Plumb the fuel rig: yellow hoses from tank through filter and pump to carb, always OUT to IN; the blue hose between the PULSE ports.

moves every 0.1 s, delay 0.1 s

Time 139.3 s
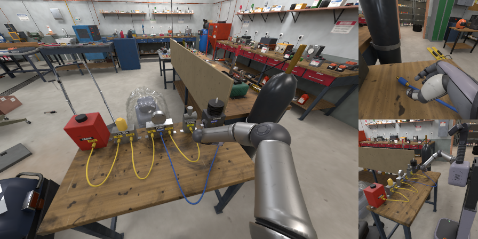C539 R555639369525573564592502461014t513520604i513558605m505536562r492534555e559564304

hold
hold
hold
R506506502502505498500
R513513505505509497500
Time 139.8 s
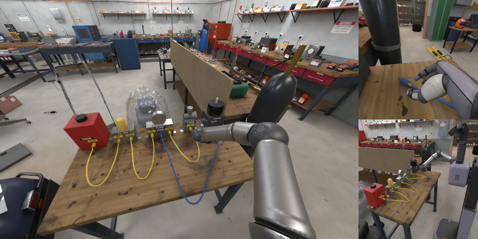C539 R556639370525573564592502461014t513520604i513558605m505536562r492534555e559564304

R518522509506511496500
R519526511506511497500
R515526510
R510521508502504499500
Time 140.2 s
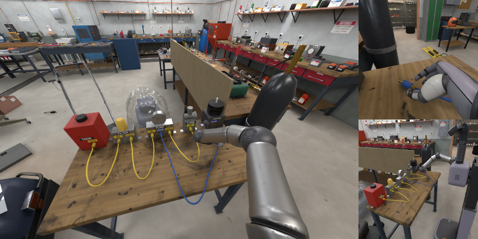C539 R562646373536568564586502450014t513520604i513558605m505536562r492534555e554572307

R505514504
hold
hold
hold
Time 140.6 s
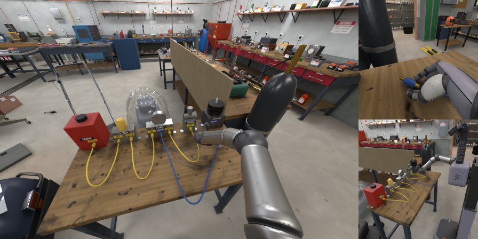C539 R563650374537567564586502449014t513520604i513558605m505536562r492533555e553575307

hold
Rt500503500i500497500
Rt500504500i500496500
Rt500504500i500496500
Rt500504500i500495500
